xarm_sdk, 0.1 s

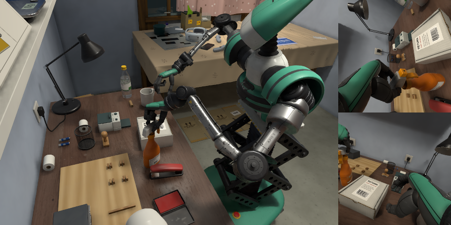R 452 -235 186, 22 45 -86, 95 8 29, 40, tips 15 19 125, 24 74 125, 6 75 126, -10 40 66, -21 39 60. L 549 79 211, 41 28 -87, -59 81 -2, 9, tips 15 -30 124, 16 -63 126, 6 -45 63, -10 -42 56, -22 -42 51. Base. Camera 596 825 821, -13 -80 -58, -99 16 0
right.set_servo_cartesian([452.5, -235.0, 185.6, 161.5, -24.3, 102.7])
right.set_gripper_position(355)
right.move_thumb(15.0, 19.5, 124.9)
right.move_index(24.1, 74.5, 125.4)
right.move_middle(6.1, 74.7, 125.7)
right.move_ring(-9.6, 40.2, 65.9)
right.move_little(-21.4, 38.9, 59.8)
left.set_servo_cartesian([549.1, 79.0, 211.1, -178.8, 30.0, -143.3])
left.set_gripper_position(78)
left.move_thumb(15.2, -29.9, 124.0)
left.move_index(15.5, -62.6, 125.6)
left.move_middle(6.4, -44.9, 62.7)
left.move_ring(-10.0, -42.1, 56.0)
left.move_little(-21.9, -42.0, 50.5)
base.move(0.0, 0.0, 0.0)

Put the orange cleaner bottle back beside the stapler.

right.set_servo_cartesian([452.3, -235.0, 185.7, 161.5, -24.3, 102.7])
right.move_thumb(15.2, 19.6, 124.9)
right.move_index(24.0, 73.7, 125.8)
right.move_middle(6.1, 74.8, 125.7)
right.move_ring(-9.6, 40.4, 66.0)
right.move_little(-20.5, 38.5, 59.3)
left.set_servo_cartesian([551.3, 80.7, 210.0, -178.9, 30.0, -143.3])
left.set_gripper_position(0)
left.move_thumb(17.5, -54.5, 115.0)
left.move_index(20.5, -36.6, 114.7)
left.move_ring(-10.5, -41.6, 56.6)
left.move_little(-21.6, -42.0, 50.4)
